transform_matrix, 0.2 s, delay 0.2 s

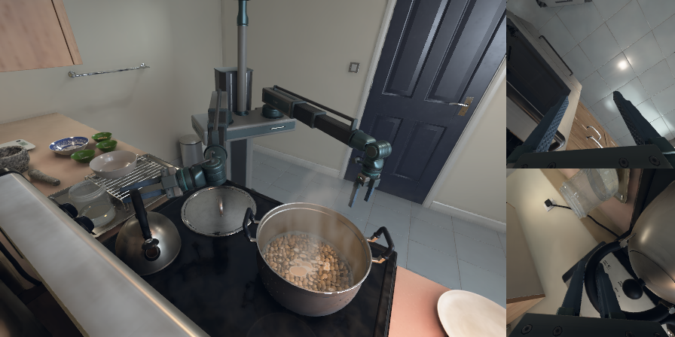R 677 -645 1095, -12 -98 -13, 66 2 -75, 18. L 794 169 888, 0 0 -100, 0 100 0, 80. Camera 1251 -566 1489, -75 39 -53, 44 90 4
right matrix: -0.741 0.661 -0.122 0.677 0.177 0.018 -0.984 -0.645 -0.648 -0.751 -0.130 1.095; gripper: 0.018
left matrix: -1.000 0.001 0.000 0.794 0.001 1.000 0.000 0.169 0.000 0.000 -1.000 0.888; gripper: 0.080

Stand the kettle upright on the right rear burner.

right matrix: -0.734 0.669 -0.120 0.676 0.179 0.020 -0.984 -0.645 -0.655 -0.743 -0.135 1.091; gripper: 0.000
left matrix: -1.000 0.001 0.001 0.793 0.001 1.000 -0.001 0.169 -0.001 -0.001 -1.000 0.883
